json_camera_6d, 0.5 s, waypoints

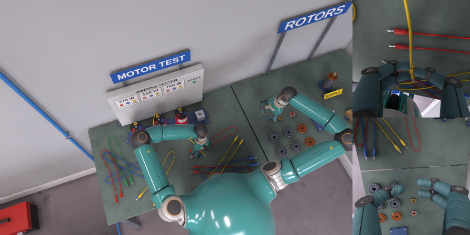R 471 -13 1479, -16 40 90, -31 -89 34, 22, tips 0 -20 129, 12 19 131, -12 19 131. L 142 198 1552, 10 57 82, 85 -48 22, 5, tips 0 13 129, 12 -10 130, -12 -9 131. Base. Camera 1548, -5 -43 -90
{"right": {"position": [0.471, -0.013, 1.479], "rotation": [-0.936, 0.226, -0.269, -0.311, -0.889, 0.336], "gripper": 0.022, "thumb": [0.000, -0.020, 0.129], "index": [0.012, 0.019, 0.131], "middle": [-0.012, 0.019, 0.131]}, "left": {"position": [0.142, 0.198, 1.552], "rotation": [-0.517, -0.672, 0.531, 0.850, -0.478, 0.223], "gripper": 0.005, "thumb": [0.000, 0.013, 0.129], "index": [0.012, -0.010, 0.130], "middle": [-0.012, -0.009, 0.131]}, "base": [0.000, 0.000, 0.000]}

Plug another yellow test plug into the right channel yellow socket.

{"right": {"position": [0.470, -0.012, 1.479], "rotation": [-0.936, 0.226, -0.268, -0.311, -0.889, 0.336], "gripper": 0.022, "thumb": [0.000, -0.021, 0.129], "index": [0.012, 0.019, 0.131], "middle": [-0.012, 0.019, 0.130]}, "left": {"position": [0.117, 0.114, 1.530], "rotation": [-0.924, -0.099, 0.369, 0.238, -0.904, 0.354], "gripper": 0.000, "thumb": [0.000, 0.003, 0.123], "index": [0.012, -0.002, 0.126], "middle": [-0.012, 0.001, 0.125]}, "base": [0.000, 0.000, 0.000]}
